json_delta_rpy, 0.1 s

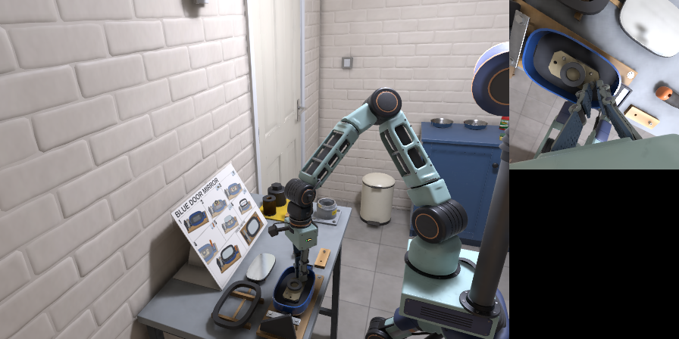R 387 146 870, -1 0 -100, 74 -68 -1, 12. Base. Camera 107 967 1601, 42 -82 -40, -90 -43 -6

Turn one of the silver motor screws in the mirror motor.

{"arm": {"position": {"x": 1.8, "y": -0.3, "z": 0.0}, "rotation": {"roll": 0.1, "pitch": 0.0, "yaw": 11.7}}}
